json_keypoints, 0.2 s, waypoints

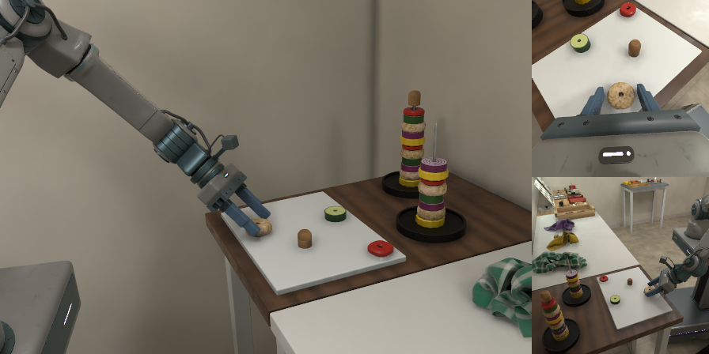R 482 383 37, 64 -30 -71, -42 -91 1, 60. Camera 395 -552 494, 11 93 -36, 99 -14 -6
{"arm": {"points": [405.0, 418.6, 121.2, 498.7, 418.7, 36.3, 465.3, 346.4, 36.7]}}

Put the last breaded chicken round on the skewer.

{"arm": {"points": [404.1, 418.4, 118.2, 496.5, 416.1, 33.3, 465.7, 349.1, 33.6]}}
